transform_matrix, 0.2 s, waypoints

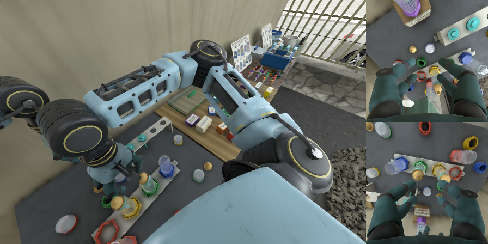R 305 6 266, 1 1 -100, -35 94 1, 42, tips 19 -29 131, 19 29 131, -19 29 131, -19 -28 131. L 462 77 261, 0 0 -100, -30 -96 0, 43, tips 19 30 131, 19 -29 131, -19 -29 131, -19 29 131. Base. Camera 114 -50 629, 51 -41 -76, -63 -78 0
right matrix: -0.938 -0.347 0.006 0.305 -0.347 0.938 0.015 0.006 -0.011 0.012 -1.000 0.266; gripper: 0.042; thumb: 0.019 -0.029 0.131; index: 0.019 0.029 0.131; middle: -0.019 0.029 0.131; ring: -0.019 -0.028 0.131
left matrix: 0.955 -0.296 0.002 0.462 -0.296 -0.955 0.001 0.077 0.002 -0.002 -1.000 0.261; gripper: 0.043; thumb: 0.019 0.030 0.131; index: 0.019 -0.029 0.131; middle: -0.019 -0.029 0.131; ring: -0.019 0.029 0.131
base: 0.000 0.000 0.000

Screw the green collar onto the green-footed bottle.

right matrix: -0.938 -0.346 0.002 0.305 -0.346 0.938 0.007 -0.002 -0.005 0.006 -1.000 0.261; gripper: 0.043; index: 0.019 0.030 0.131; middle: -0.019 0.028 0.131; ring: -0.019 -0.028 0.130
left matrix: 0.955 -0.296 0.002 0.461 -0.296 -0.955 0.002 0.077 0.001 -0.003 -1.000 0.261; middle: -0.019 -0.028 0.131; ring: -0.019 0.028 0.131
base: 0.000 0.000 -0.001
